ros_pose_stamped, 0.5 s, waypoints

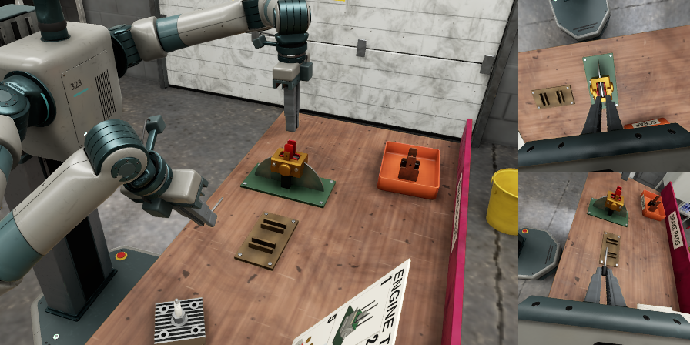R 576 -311 167, 22 53 -82, 98 -8 20, 11. L 642 70 181, 5 0 -100, 9 100 0, 10. Base. Camera 862 -877 695, -25 79 -56, 95 31 0
right_pose: {position: {x: 0.5758, y: -0.3107, z: 0.1674}, orientation: {x: -0.683, y: -0.666, z: -0.276, w: 0.119}}
right_gripper: {position: 0.0113}
left_pose: {position: {x: 0.6420, y: 0.0700, z: 0.1812}, orientation: {x: 0.044, y: 0.999, z: 0.000, w: 0.026}}
left_gripper: {position: 0.0104}
base: {forward: 0.0000, left: 0.0000, turn_left: 0.000}

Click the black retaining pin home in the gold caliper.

right_pose: {position: {x: 0.6064, y: -0.1812, z: 0.1372}, orientation: {x: -0.681, y: -0.665, z: -0.281, w: 0.121}}
right_gripper: {position: 0.0000}
left_pose: {position: {x: 0.6477, y: 0.1919, z: 0.1992}, orientation: {x: 0.044, y: 0.983, z: 0.013, w: 0.180}}
left_gripper: {position: 0.0636}
base: {forward: 0.0000, left: -0.0001, turn_left: 0.000}
